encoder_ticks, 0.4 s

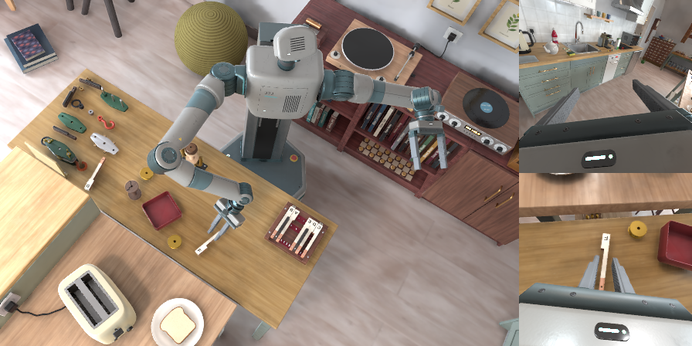R joints 98 31 -122 116 -122 88 139, 612 -256 59, 39 -42 -82, -74 -67 0, 30. L joints -18 70 72 141 70 -83 -123, 450 535 450, 94 12 -32, 23 -91 35, 128. Torso joints 740. Base. Camera 1186 -225 1945, -41 8 -91, 0 100 8
3165,2406,661,3372,665,3044,3630,30,1838,2839,2867,3657,2844,1107,651,128,740,0,0,2048

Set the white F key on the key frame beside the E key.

3139,2397,641,3356,636,3027,3647,30,1838,2839,2868,3657,2844,1106,651,128,740,0,0,2048
